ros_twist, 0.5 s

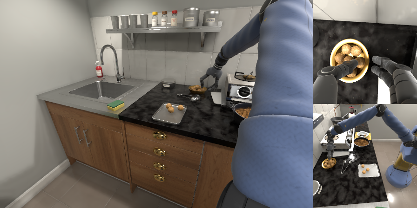R 621 -1087 56, 37 -10 -92, -80 -54 -26, 38, tips 0 -30 177, 15 30 178, -15 30 178. Base. Head -43 26. Camera 121 -72 422, 66 -61 -44, -68 -73 0

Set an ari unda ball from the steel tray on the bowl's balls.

twist: {linear: {x: 0.001, y: 0.001, z: 0.005}, angular: {x: 0.00, y: 0.00, z: 0.00}}
gripper: {position: 0.038}
thumb: {thumb_x: 0.000, thumb_y: 0.000, thumb_z: 0.000}
index: {index_x: 0.000, index_y: 0.000, index_z: 0.000}
middle: {middle_x: 0.000, middle_y: 0.000, middle_z: 0.000}
cmd_vel: {linear: {x: 0.000, y: 0.000}, angular: {z: 0.000}}
head: {pan: 0.00, tilt: 0.00}
